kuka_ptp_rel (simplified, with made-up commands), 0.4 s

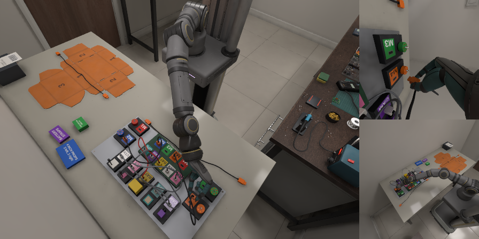R joints -22 74 35 52 23 7 -119, 588 473 85, 69 20 -70, -18 98 10, 6, tips 12 26 105, 13 51 106, 6 37 56. Torso joints 581. Base. Camera 748 511 696, -45 -36 -82, -67 74 5

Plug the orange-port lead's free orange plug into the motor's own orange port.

PTP_REL {A1 -14.53, A2 -11.72, A3 -23.24, A4 2.93, A5 4.44, A6 6.94, A7 26.53}
GRIP(0.0)
